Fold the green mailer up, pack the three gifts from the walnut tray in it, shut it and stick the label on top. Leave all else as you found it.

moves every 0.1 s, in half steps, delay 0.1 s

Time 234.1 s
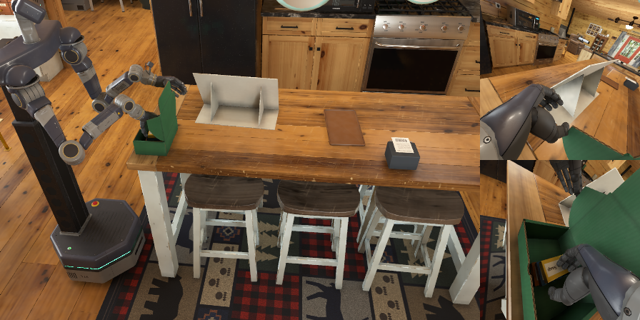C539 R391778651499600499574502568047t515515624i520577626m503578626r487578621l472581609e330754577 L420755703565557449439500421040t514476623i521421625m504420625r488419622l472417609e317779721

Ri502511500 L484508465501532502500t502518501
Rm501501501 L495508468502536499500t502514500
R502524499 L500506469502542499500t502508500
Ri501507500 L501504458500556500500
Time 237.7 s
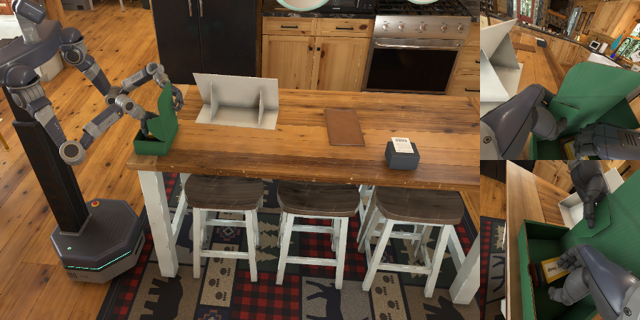C539 R391778651499600499574502567048t515516624i521579625m504578625r487578621l472581609e330754577 L414756671491558419401500512010t515466622i521447625m504435623r488433621l473439609e334773725

Lt499499500i499506498m500498501
Lt500495499i499509498m500501501
R499518496t500498500i501496500m500504500r500503500l500502500
R499488498493498506500 Lt500493499
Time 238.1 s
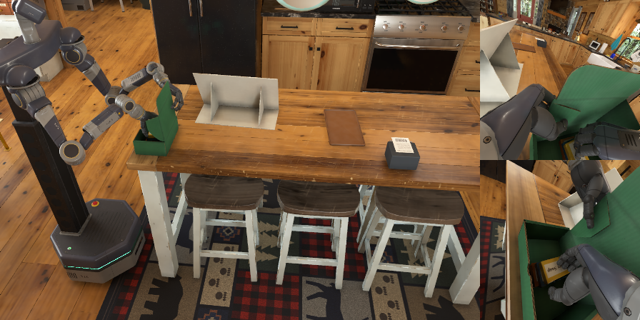C539 R391778651499600499574502567048t515515624i521579626m504578625r487578621l472581609e330754577 L414756671491558419401500512011t515468623i520449625m504435624r488434621l473438609e334773725

R499454502495500505500m500504500r500502500 Lt500491498i500509497m500502500l500501500
R501434510500516500500i500501500m500501500 Lt500487497i500510496m500502500
R498440515501534496500i499504500m500499500 Lt500484495i499512495m500503499r500501500
R497448519503554489500i499505500 Lt501482494i498513494m500503499l500501500
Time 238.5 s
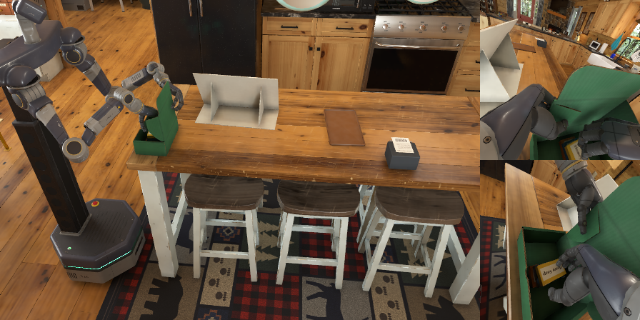C539 R390768652498600498579503561050t515514624i522576626m504582625r487581621l473582609e336750579 L415755671490558419401500512009t515468624i521449626m504438624r488434621l473439609e334773725

R498452521506568484500e531486529 Lt501480493i498515493r500502500
R497450519507568481500 Lt502478492i500517492m500502499l500501500
R498446515508560477500 Lt502479492i500518491r500502500l500501500
R502434508508544469500 Lt501478491i498520491m500504499r500502500l500501500
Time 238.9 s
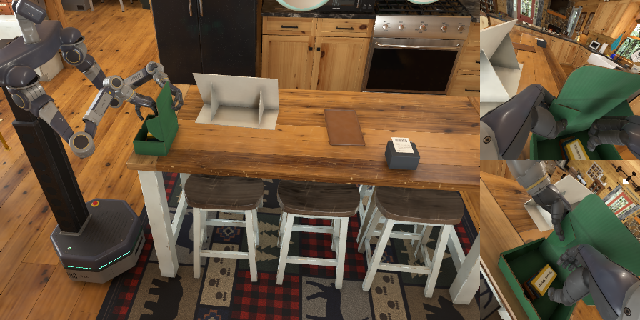C539 R389756656510599501598490518052t515514624i521580626m504581625r487581621l473582609e343747586 L414755671490558419401500512006t514466623i521449626m504441623r488436621l473440609e334773725

R504422499503530460500 Ll500501500
R505412495500524448500e534456518
R507410494497520438500e535450513 Lt501478492i498521490r500502500l500501500
R512416492495516437500e529454508
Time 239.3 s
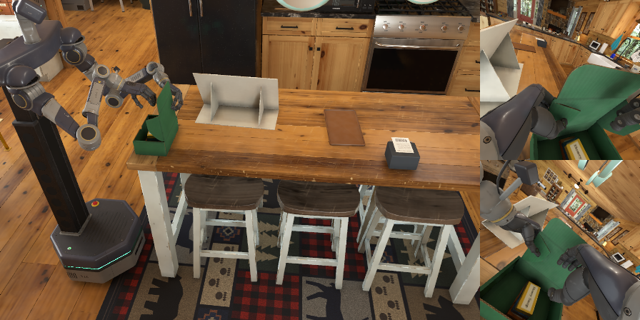C539 R390736656544590498590456495052t515514624i521580626m504581625r487581621l473582609e349740588 L414755671491558419401500512004t514466623i521448626m504444622r488438621l472441609e334773725

R518426491494510441500e522458504 L503506497500502500500
R530440490494506448500e515462494
R547452489495504454500e509468487 Lr500502500l500501500
R567458488494502456500e503470482
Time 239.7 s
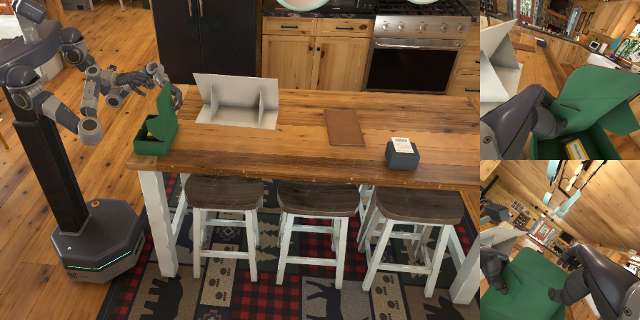C539 R396720654577564491563423492052t515514624i521580626m504581625r487581621l473582609e350733585 L414755671490557419401500512004t514466624i521448626m504444622r488440621l472442609e334773725

R586464489495500458500e500472479
R601472489495498460500e499476482
R603478488494498464500e501482487 Lt501478491i498521490r500502500l500501500
R566490492496498478500
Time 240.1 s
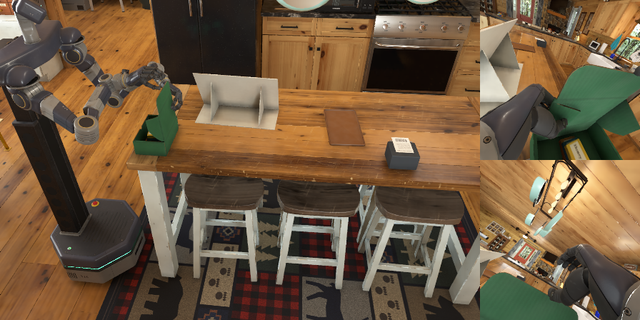C539 R412711652591540489540408494052t515514624i521580626m504581625r487581621l473582609e350729581 L414755671490557419401500512004t514466624i521448626m504444622r488441621l472443609e334773725

R526500497
L503506497r500502500l500501500
hold
hold
